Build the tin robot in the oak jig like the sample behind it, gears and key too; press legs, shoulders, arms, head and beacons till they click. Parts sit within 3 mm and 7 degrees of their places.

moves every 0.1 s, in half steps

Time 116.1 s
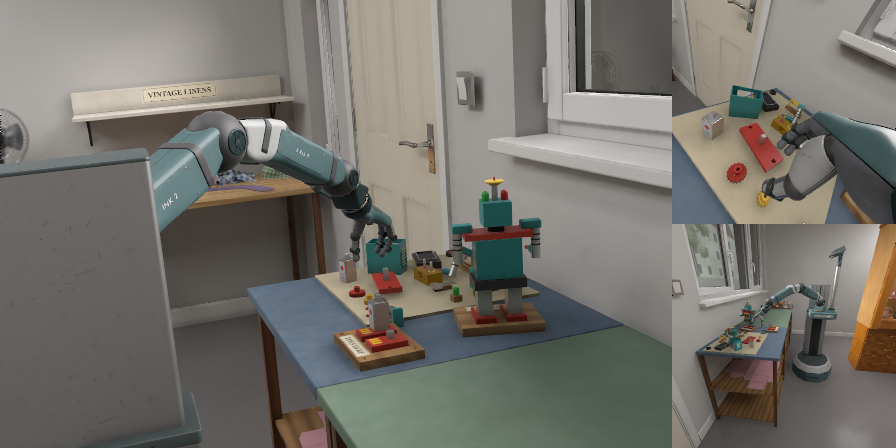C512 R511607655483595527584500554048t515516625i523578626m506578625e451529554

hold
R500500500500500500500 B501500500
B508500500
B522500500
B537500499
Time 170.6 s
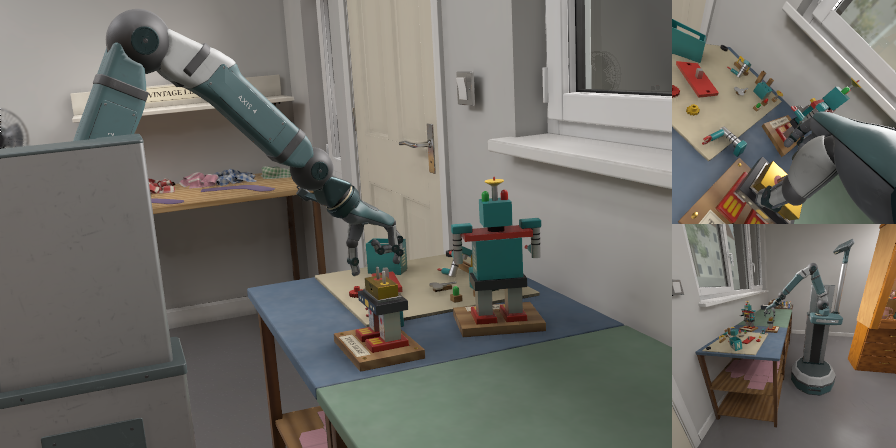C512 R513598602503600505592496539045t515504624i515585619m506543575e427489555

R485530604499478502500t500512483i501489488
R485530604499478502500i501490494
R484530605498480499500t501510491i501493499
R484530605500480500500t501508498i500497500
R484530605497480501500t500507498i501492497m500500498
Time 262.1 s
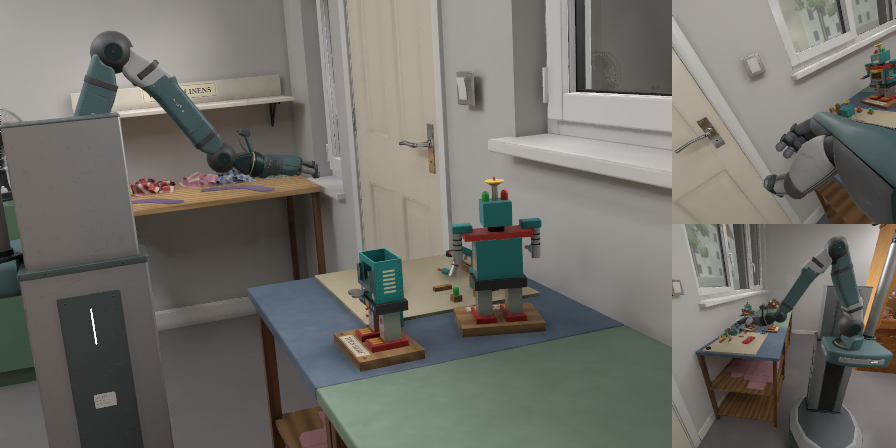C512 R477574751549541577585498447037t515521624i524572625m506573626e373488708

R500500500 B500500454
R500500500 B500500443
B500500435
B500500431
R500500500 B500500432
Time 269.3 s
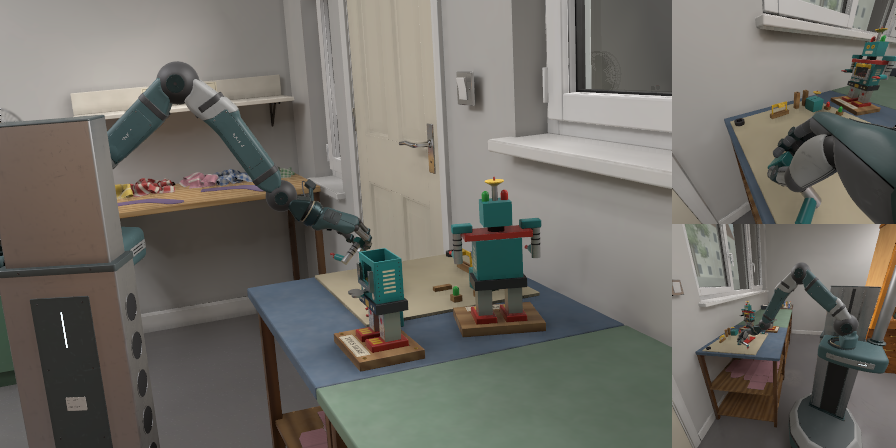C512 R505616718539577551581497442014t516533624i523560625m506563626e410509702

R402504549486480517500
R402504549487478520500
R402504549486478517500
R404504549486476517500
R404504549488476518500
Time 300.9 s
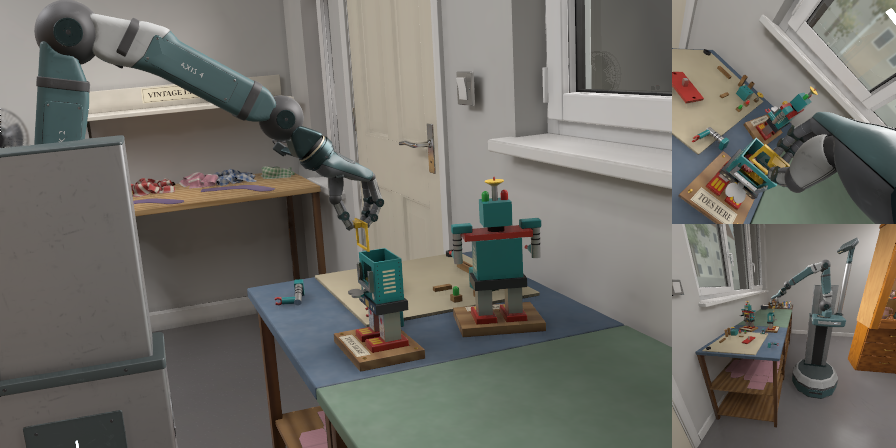C512 R505575588506600502596494529013t515532624i524560625m506560625e401483552

R499538497
R504532500
R504522500
R503514499
R502510501
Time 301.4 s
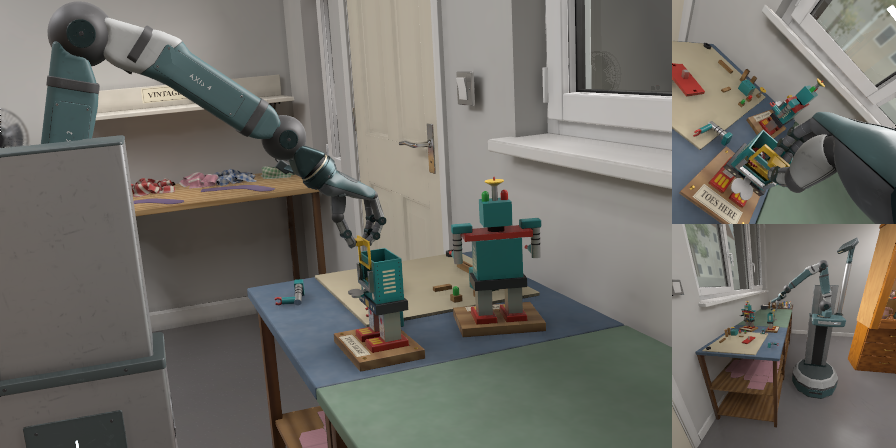C512 R506582588506600502596494528013t515532624i524560625m506560625e405484553

R500508500
R500504500
R500502500
hold
hold
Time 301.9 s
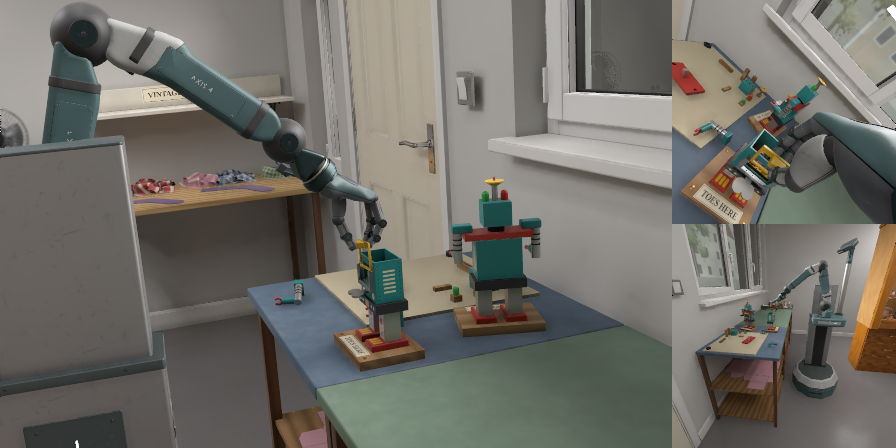C512 R506583588506600502596494528013t515532624i524560625m506560625e406484553

R500492500
R500486500
R499490502
R499496502
hold
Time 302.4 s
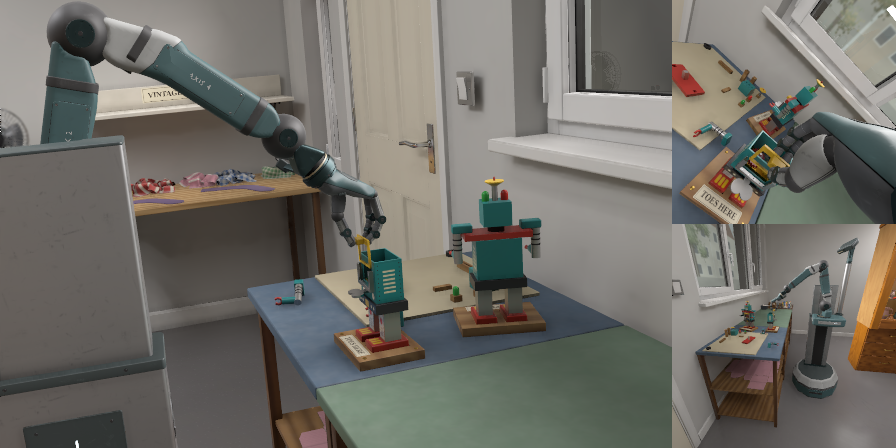C512 R506581588506600502596494528013t515532624i524560625m506560625e404484553

hold
R502504501
R502508501503502499500
R502510501
R500508500500500500500
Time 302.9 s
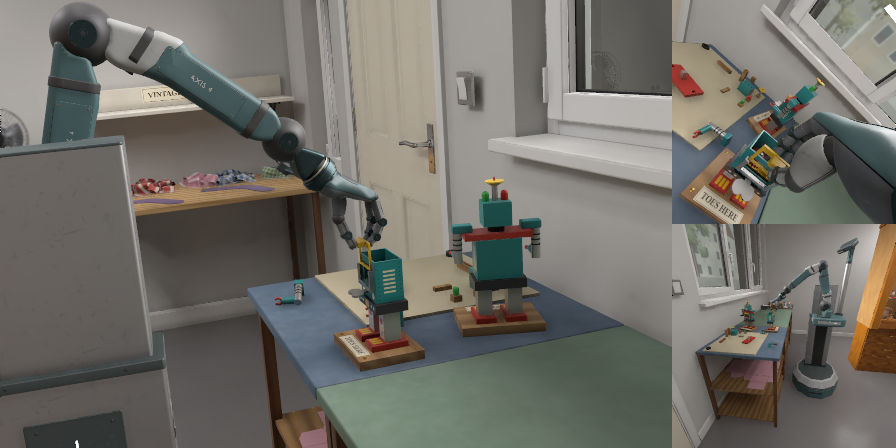C512 R506583588506600503596493527013t515532624i524560625m506560625e405484553

hold
R500502500
hold
hold
R500510500
R500518500
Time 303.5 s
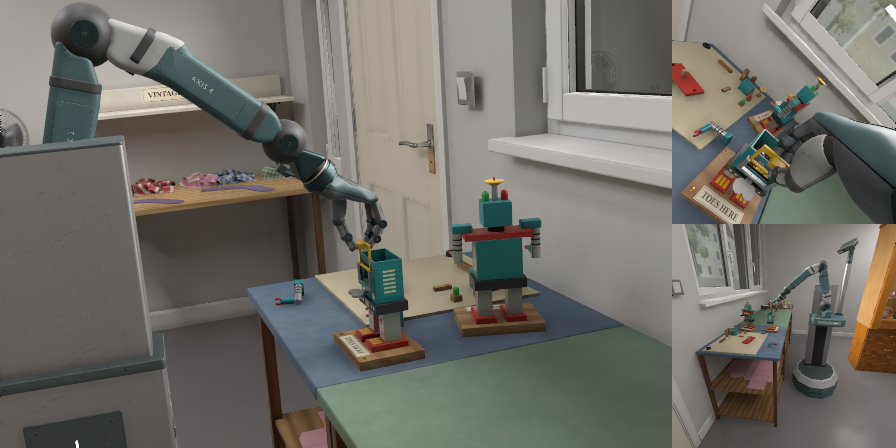C512 R506584588506600503596494527013t515532624i524560625m506560625e406484554

R500522500
R500520500
R500512500
hold
Rm500494498
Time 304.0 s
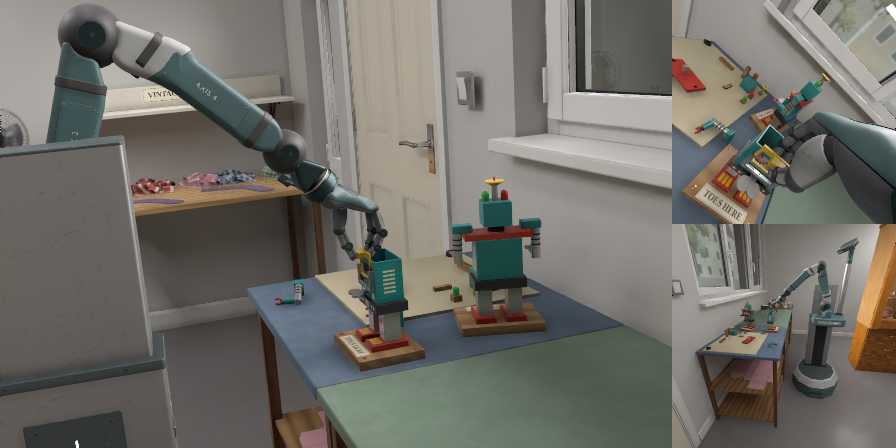C512 R506588588506600503596493527013t515532624i524560625m506560625e408485554

hold
R500500500
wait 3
Rt502514496i498494498m499495498
Rt501506498i499497499m500498499
Rt500499500i500501500m500501500
Rt500497500i501503500m500503500
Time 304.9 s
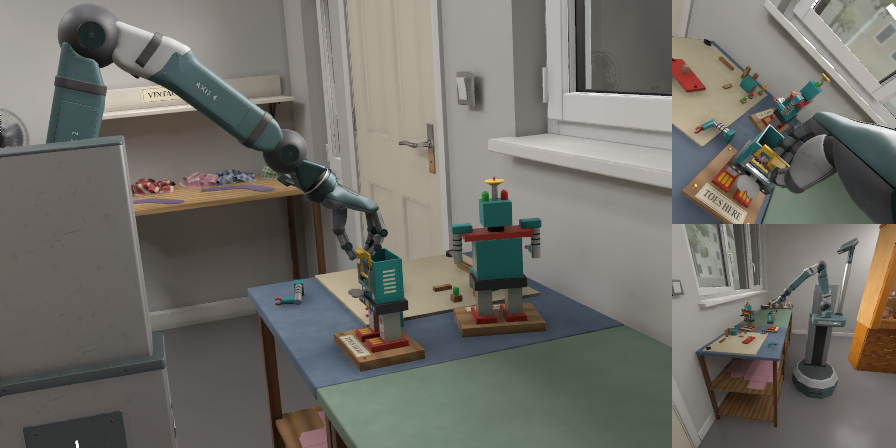C512 R506588588506600503596493527016t515530624i524561625m506561625e408485554

Rt500496500i501505500m500505500
hold
Rt500498500i500503500m500504500
Ri499502500
hold
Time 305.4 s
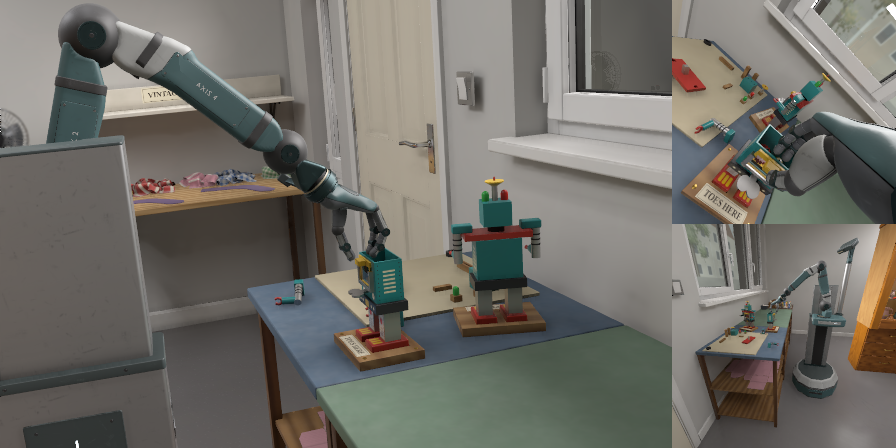C512 R506588588506600503596494527024t515527624i524566625m506567625e408485554

R500484500
R500466500
R498460499
R500466500
R500478500
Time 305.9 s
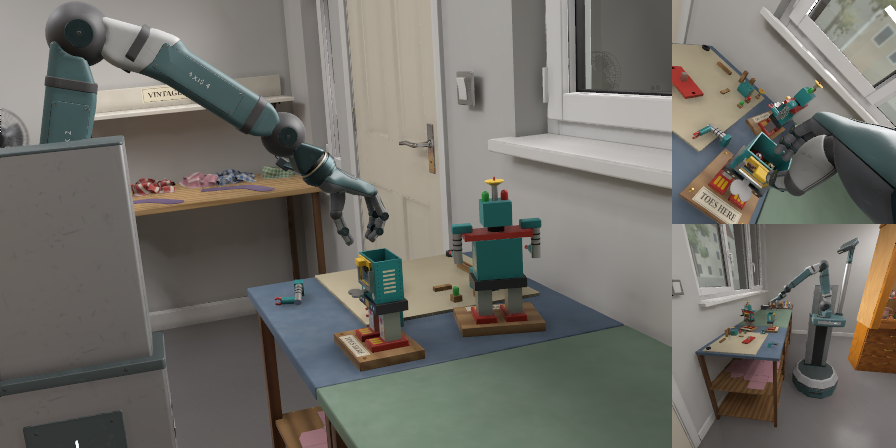C512 R506580588506600503596493527025t515527624i524566625m506567625e404484553

hold
hold
hold
R520510524508506502500t500490500i500510500m500510500
R540520550516512505500t500478500i500522500m500522500
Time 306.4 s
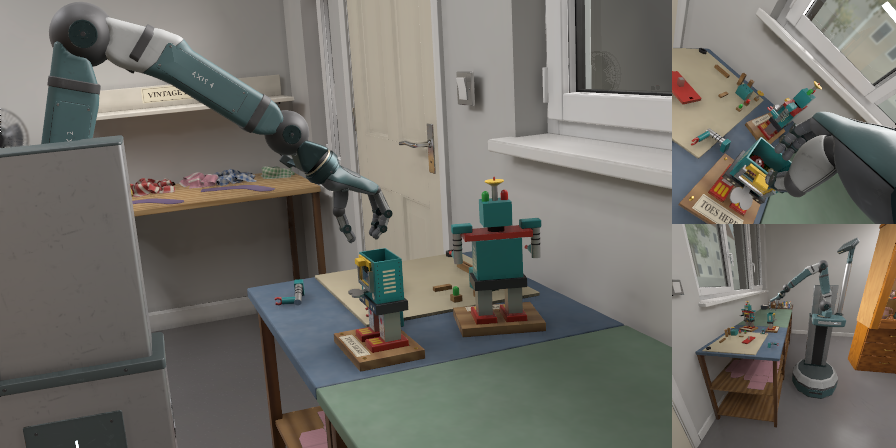C512 R509580592505600507597494524034t515522624i524572625m506572625e406484554

R551530569521516508500
R556532577524520507500
R557536580525520509500
R556544577524520507500
R543562559517516506500
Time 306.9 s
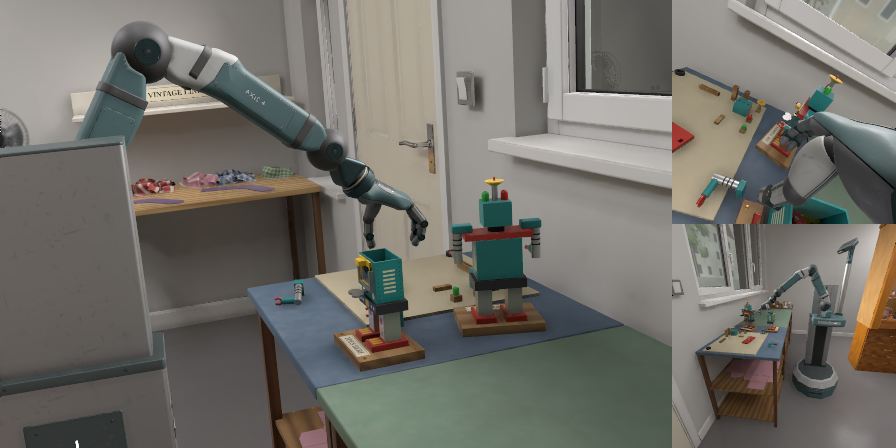C512 R523591612499596527600499506068t515505624i524588625m506589625e425492563

R529578541512510503500
R513572520507506500500
R505552508
R500526500
R498508499500500500500
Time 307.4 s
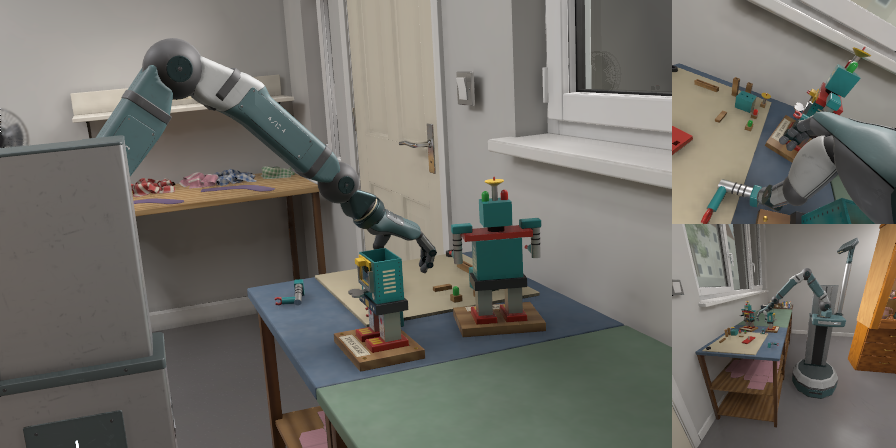C512 R526605616500595531600500502069t515505624i524588625m506589625e435500569

hold
R500500500
B501500500
B510500498
B525500494
B539500489
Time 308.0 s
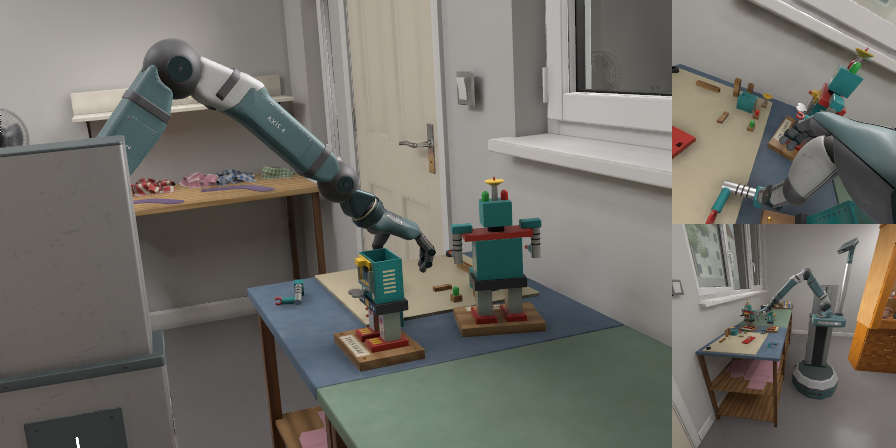C512 R526605619500595531600500502069t515505624i524588625m506589625e434500573

B546499487
B545499487
B535500492
B519500497
B510500501
